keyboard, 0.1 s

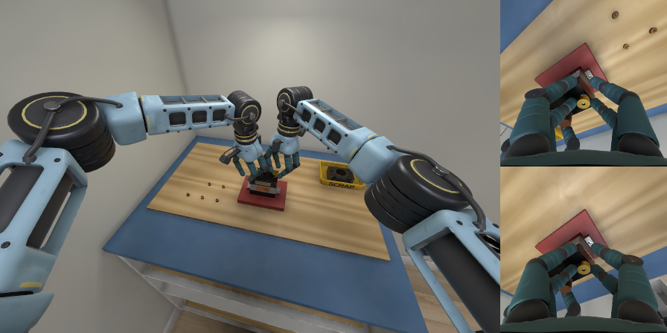R 94 403 434, -7 99 -7, 69 0 -73, 19, tips 19 -17 131, 19 18 131, -19 18 131, -19 -18 131. L 0 404 424, 8 99 7, -69 0 73, 17, tips 19 16 131, 19 -17 131, -19 -18 131, -19 18 131. Base. Camera 1386, 0 67 74, 100 0 0

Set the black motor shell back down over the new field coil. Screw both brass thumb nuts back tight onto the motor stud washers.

R> d1 s1 e4 x6 index 0 -1 0 ring 0 1 -1 L> a1 w1 e4 x5
